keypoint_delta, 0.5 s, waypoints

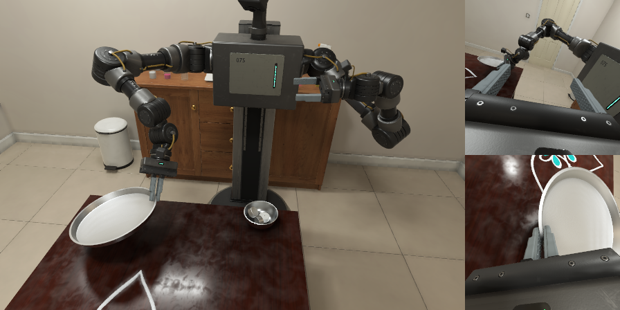R -236 645 737, -8 72 -69, -89 -36 -28, 7. L 218 354 937, -99 7 11, 10 -7 99, 110. Camera 1506, 1 55 84, 100 -2 0

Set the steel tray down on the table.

R480599474447506515462504519 L501500500500500500499500500
